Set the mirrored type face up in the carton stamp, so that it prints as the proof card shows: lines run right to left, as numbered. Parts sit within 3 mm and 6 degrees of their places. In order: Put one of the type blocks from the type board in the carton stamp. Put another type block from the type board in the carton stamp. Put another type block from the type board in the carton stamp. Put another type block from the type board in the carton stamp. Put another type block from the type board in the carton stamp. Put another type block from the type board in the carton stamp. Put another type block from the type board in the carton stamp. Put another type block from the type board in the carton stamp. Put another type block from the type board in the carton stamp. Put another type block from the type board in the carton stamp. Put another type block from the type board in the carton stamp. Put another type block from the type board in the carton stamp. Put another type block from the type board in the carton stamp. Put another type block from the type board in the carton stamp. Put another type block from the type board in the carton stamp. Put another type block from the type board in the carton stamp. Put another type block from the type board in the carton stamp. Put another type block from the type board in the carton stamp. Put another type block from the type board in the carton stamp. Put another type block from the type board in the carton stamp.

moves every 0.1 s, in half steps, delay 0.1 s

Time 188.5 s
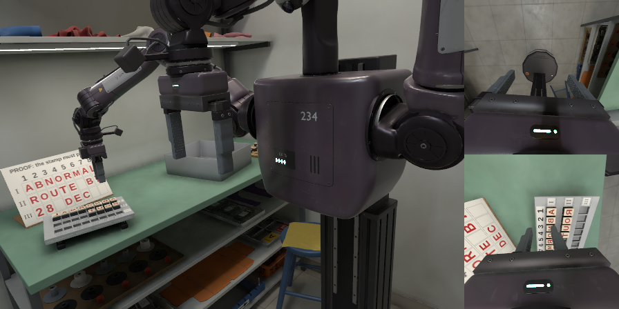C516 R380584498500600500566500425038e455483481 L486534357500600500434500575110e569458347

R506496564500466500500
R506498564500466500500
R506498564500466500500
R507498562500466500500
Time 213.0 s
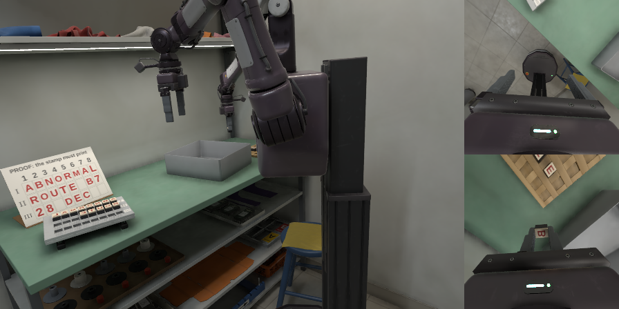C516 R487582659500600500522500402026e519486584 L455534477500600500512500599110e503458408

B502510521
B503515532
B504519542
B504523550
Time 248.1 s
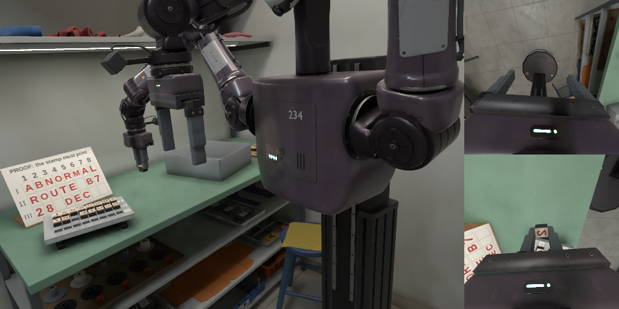C516 R408582508500600500582500443026e477471494 L479534367500600500442500581110e560458348

B505507521
B503503509
hold
hold
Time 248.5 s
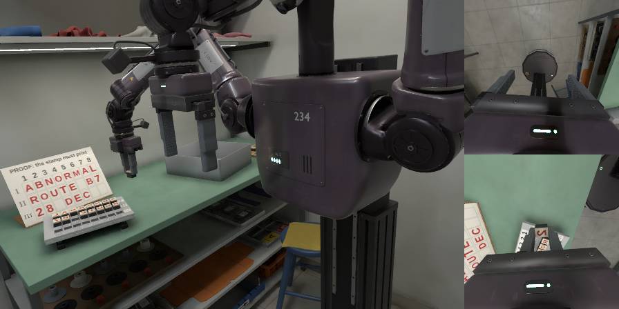C516 R405582501500600500584500446026e474471489 L481534362500600500439500579110e563458347

hold
hold
hold
hold
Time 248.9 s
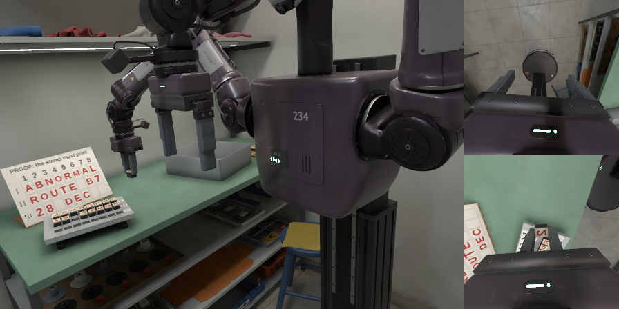C516 R405582501500600500584500446026e474471489 L481534362500600500439500579110e563458346

hold
hold
R501498483500508500500e498506510
R499498460500516500500e497514521
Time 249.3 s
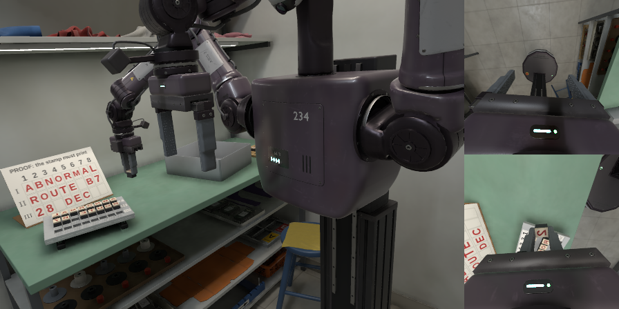C516 R405582499500600500583500444026e474472490 L481534362500600500439500579110e563458346

R494500436500526500500e492524532
R492504422500534500500e484538539
R491512414500536500500e471550539
R492524417500534500500e461548524
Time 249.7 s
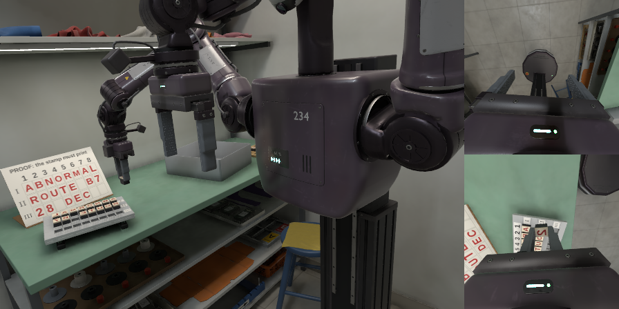C516 R403584483500600500567500426026e471479498 L481534362500600500439500579110e563458346

R493542433500528500500
R498554451500522500500
R500546471500512500500
R502530490
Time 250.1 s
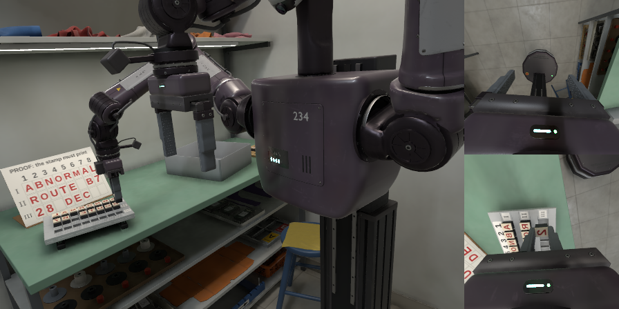C516 R401594472501600500554500416026e463487498 L481534362500600500439500579110e563458346

R503514497499500502500
R504502500
hold
hold
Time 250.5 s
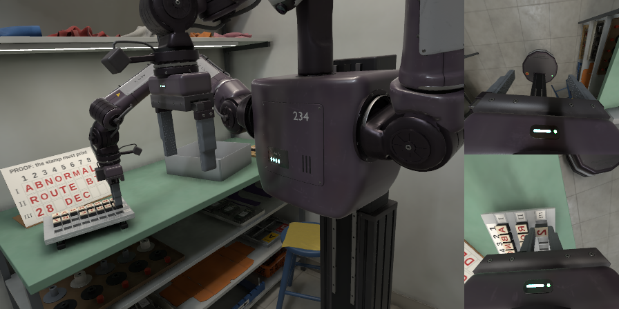C516 R401596471500600500554500416026e462488499 L481534362500600500439500579110e563458346

R503512499
R503524499
R504526502
R504522502
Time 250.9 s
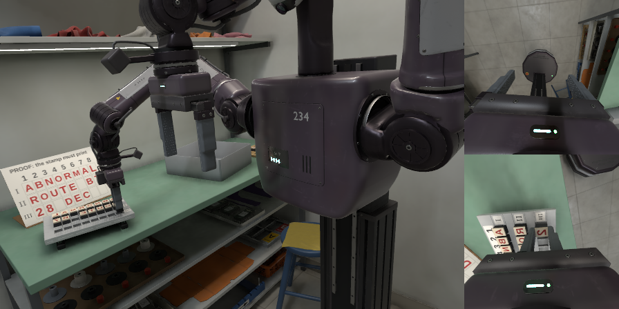C516 R401601471500600500554500416026e460490499 L481534362500600500439500579110e563458346

R504518500
R503512499500502500512
R503504499
hold
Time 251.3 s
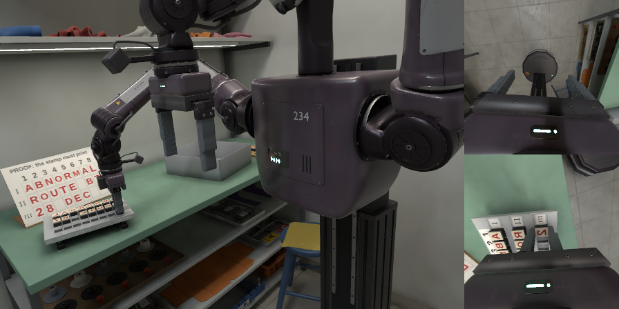C516 R401603471500600500553500415026e459492499 L481534362500600500439500579110e563458346

hold
R502502501
hold
hold
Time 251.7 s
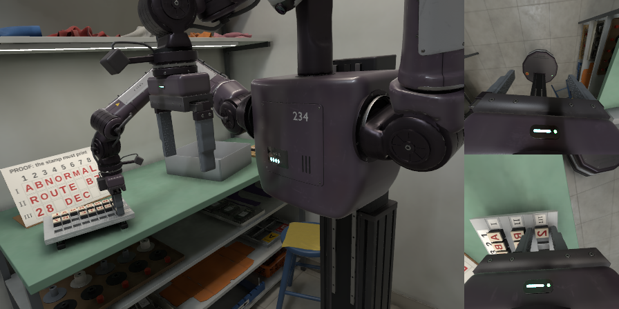C516 R401604471500600500553500415038e459492499 L481534362500600500439500579110e563458347

hold
hold
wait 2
R503482499
R504464502
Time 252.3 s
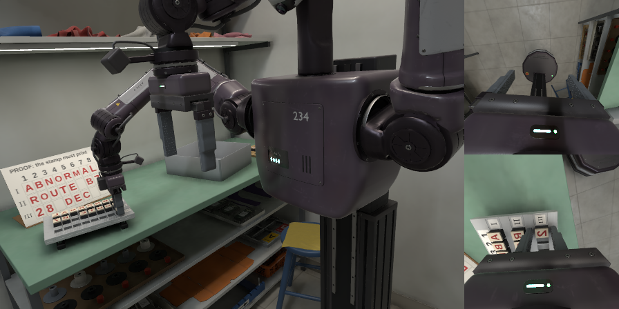C516 R401604471500600500553500415038e459492499 L481534362500600500439500579110e563458346

R502446510
R501436522
R495438540
R492450560
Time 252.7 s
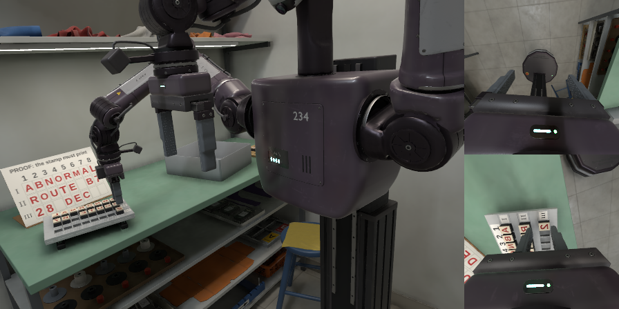C516 R401592475500600500553500415038e465485499 L481534362500600500439500579110e563458346

R489464572
R487476576500496500500
R488484578500484500500
R488488578500472500500
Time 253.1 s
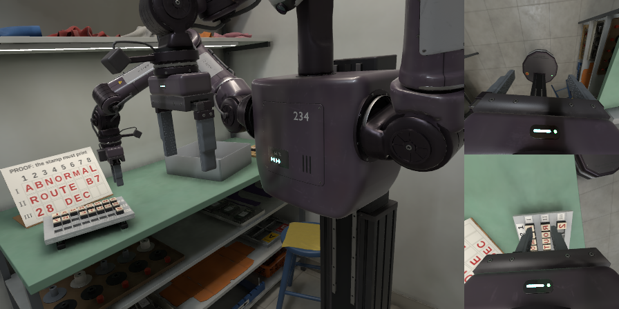C516 R397585491500600499556500417038e468483499 L481534362500600500439500579110e563458347

R488494578502466501500
R488496578502466501500
R488498580500466500500
R488498580500466500500
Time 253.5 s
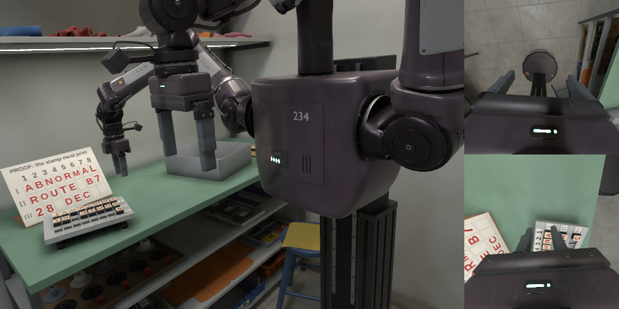C516 R394584509500600500575500434038e466483497 L481534362500600500439500579110e563458346

R488498580502466501500
R488498580502464501500
R490498579500464500500
R490498579499466502500
